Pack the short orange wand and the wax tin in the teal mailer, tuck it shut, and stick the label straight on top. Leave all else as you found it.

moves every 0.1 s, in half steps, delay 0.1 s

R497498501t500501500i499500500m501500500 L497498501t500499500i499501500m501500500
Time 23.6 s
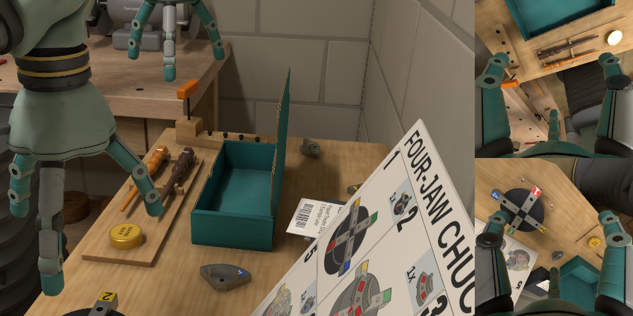C525 R460569356500600500497500600142t500418647i571541647m429541647e428535299 L474551451500600500503500400142t500582647i571459647m429459647e447501515

R498498506500496500500t500509500i492496500m508496500 L497502503500496500500t500491500i492505500m508505500
R498502512500490500500t500512500i490494500m510494500 L495506503498490499500t500488500i490506500m510506500
R497504522500482500500t500511500i491494500m509494500 L491514503497482497500t500489500i490505500m510506500
R498508531500476500500t500508499i491495499m509495499 L488518504497476497500t500492500i491505500m509505500
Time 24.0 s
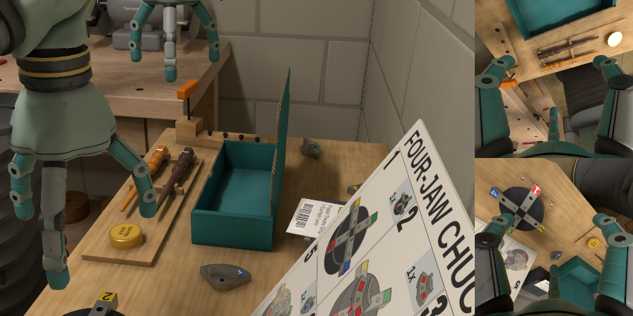C525 R460569357500600500493500600128t500428647i562536647m438536647e429535300 L474552451500600500507500400128t500572647i562464647m438464647e448502515

R499510535500470500500t500506500i491495500m509495500 L486524504497470497500t500494500i490505500m510506500
R498512539500466500500t500505500i491495500m509495500 L484526503495466496500t500495500i490506500m510506500
R498512539500464500500t500506500i490494500m510494500 L484530503495464496500t500495500i491506500m510505500
R497512541500464500500t500507500i490494500m510494500 L484528503495464496500t500493500i490506500m510506500
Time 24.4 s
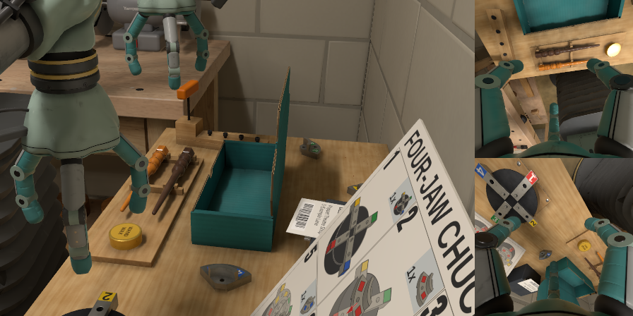C525 R460572363500600500476500597107t500436647i552530647m448530647e433536302 L472556451502600498524497403106t500564647i551470647m449471647e448505518

R499512542500464500500t500508500i490494500m510494500 L484528503495464496500t500492500i490506500m510506500
R497512541500464500500t500508500i490494500m510494500 L484528503495464496500t500492500i490506500m510506500
R498514539500464500500t500508500i490494500m510494500 L484530503495464496500t500492500i490506500m510506500
R498514539501464498500t500508500i491495500m509495500 L484530503495464496500t500491500i491505500m509505500
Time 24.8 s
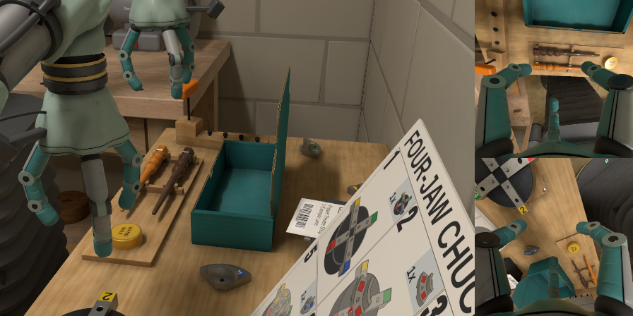C525 R460574369500600500455500590082t500445647i540523647m460523647e437537307 L470561451505600496545494411082t500555647i540477647m460477647e449510521

R500512540501464498500t500508500i496497500m504497500 L484530503495464496500t500491500i495502500m505503500
R499512542501464498500t500511500i497498500m503498500 L484528503495464496500t500489500i496502500m504502500
R499512542500464500500t500501500 L484528503495464496500i499501500m501501500
R497514541500464500500t500507499i487493497m513493497 L484528503495464496500t500493499i488507497m512507497
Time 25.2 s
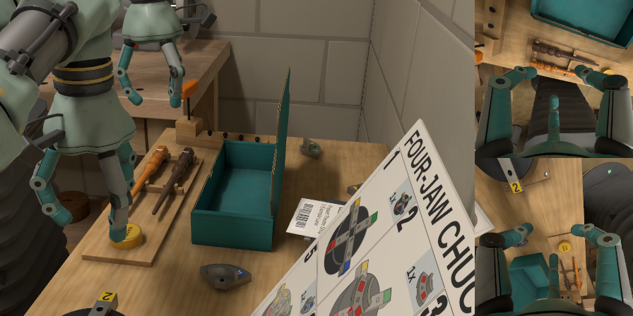C525 R461577376500600500437500578065t500456647i534519647m466519647e442537311 L468567452509599495563490423064t500543647i533481647m467481647e450515523

R498512539500464500500t500504500i499500500m501500500 L484530503496464494500t500496500i499501500m501500500
R498512539500464500500t500508499i493496498m507496498 L484530503495466496500t500493498i493504498m506504498
R500512540500464500500t500503500i505503501m495503501 L484528503495466496500t500498500i505497501m495497501
R500514540500464500500 L484528503497464497500
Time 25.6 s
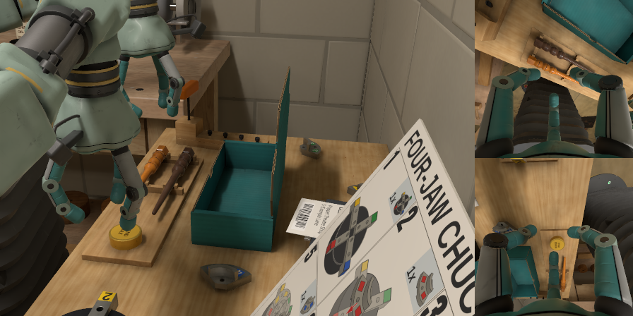C525 R461579383500600500422500563053t500462646i528516646m472516646e447538316 L466572452512599494577487438051t500536646i528484646m472484646e450520525

R498514539500464500500i505503501m495503501 L485528501497464497500
R498512539500464500500 L485530501495464496500
R498512539500464500500 L485530501495464496500
R499512542500464500500 L485530501496464494500
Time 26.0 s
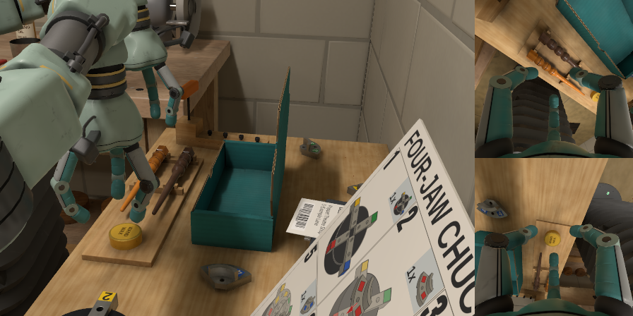C525 R461582389500600499410500544059t500462646i532519647m468519647e451538322 L464578452516599495588484456058t500537646i532482647m468482647e451524525

R498512539500464500500 L485528501497466495500
R498512537500466500500 L485526501497466497500
R498510533503470499500 L487524502497470497500
R498508527503476499500 L489520503497476497500
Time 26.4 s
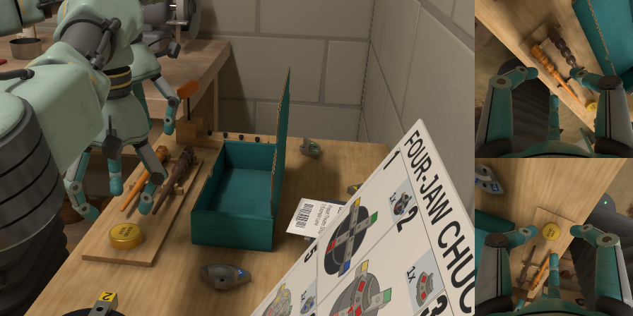C525 R461585396500600499403500525059t500462646i533519647m467519647e455539328 L461583453519598496595481476058t500537646i532481647m468482647e452528524

R496506518500484500500 L491512501497484497500
R497502509500492500500
R499498504500496500500 L496500501500496500500
hold
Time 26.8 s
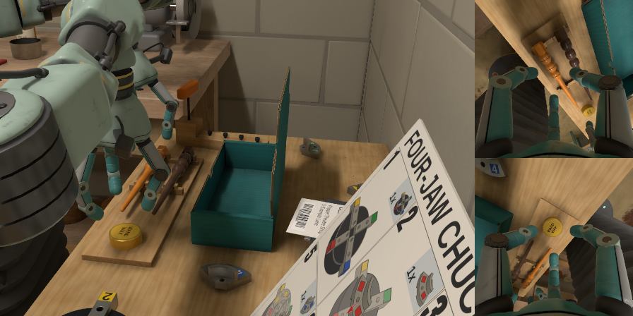C525 R461586399500600500401500516059t500462646i533519647m467519647e456539331 L460585453521598496597479485058t500537646i532481647m468482647e453531524

L498498499
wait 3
R496496501 L496496501
hold
hold
